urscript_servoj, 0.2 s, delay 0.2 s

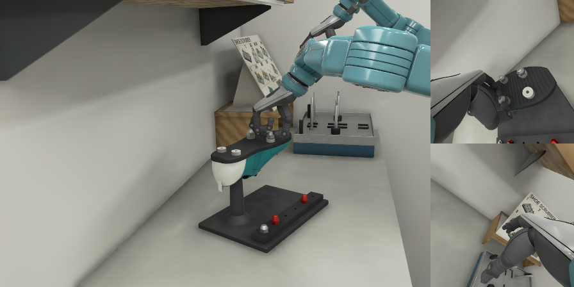R joints 118 42 -72 99 78 -98 55, 532 -195 353, 0 0 -100, 100 0 0, 96, tips 15 -12 123, 21 106 124, 4 106 125. L joints 124 48 -108 112 70 -75 77, 546 224 196, -1 0 -100, -98 -18 1, 5, tips 18 -32 106, 18 -61 107, 6 -43 68. Torso joints 275. Base. Camera 197 1125 470, 47 -84 -28, -88 -48 -5
servoj([2.0599, 0.7251, -1.2518, 1.7310, 1.3597, -1.7126, 0.9546]) # right
rq_move(0) # right
set_thumb([0.015, -0.012, 0.123]) # right
set_index([0.021, 0.106, 0.124]) # right
set_middle([0.004, 0.106, 0.125]) # right
servoj([2.1608, 0.8397, -1.8880, 1.9501, 1.2171, -1.3034, 1.3504]) # left
rq_move(241) # left
set_thumb([0.018, -0.032, 0.106]) # left
set_index([0.018, -0.061, 0.107]) # left
set_middle([0.006, -0.043, 0.068]) # left
set_torso([0.275])
set_base([0.000, 0.000, 0.0000])

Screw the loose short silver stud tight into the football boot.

servoj([2.0596, 0.7248, -1.2525, 1.7295, 1.3587, -1.7121, 0.9533]) # right
servoj([2.0568, 0.9754, -1.7858, 1.7885, 1.6377, -0.9642, 0.2105]) # left
rq_move(255) # left
set_thumb([0.018, -0.036, 0.104]) # left
set_index([0.019, -0.055, 0.105]) # left
set_middle([0.006, -0.043, 0.063]) # left
